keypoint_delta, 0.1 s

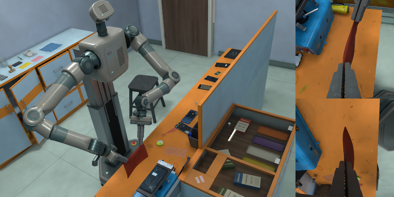R -283 1210 1087, 46 83 32, -58 1 81, 3. L -194 1209 1216, -14 83 -54, -97 0 24, 3. Camera 2140, -7 58 81, 99 12 0

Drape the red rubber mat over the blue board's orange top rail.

R535446516500500503505500495 L535448516507501499498501501
